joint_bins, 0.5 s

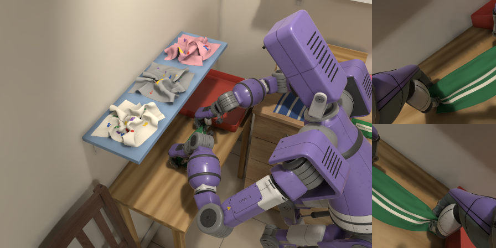R joints 87 31 -70 105 28 -79 63, 557 -54 16, 1 0 -100, 100 8 1, 2, tips 16 42 122, 21 60 125, 4 58 124, -13 56 122. L joints 74 41 -55 112 26 -82 60, 544 151 15, 0 0 -100, -100 -8 0, 1, tips 16 -42 122, 21 -58 125, 4 -58 124, -12 -55 122. Torso joints 342. Base. Camera 36 838 1168, 38 -56 -73, -85 -53 -4

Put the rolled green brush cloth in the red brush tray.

130 128 130 130 131 124 127 0 128 128 128 128 128 128 128 128 128 128 128 128 130 128 130 131 131 124 127 0 128 127 128 128 129 128 128 129 128 128 129 128 128 128 128 128
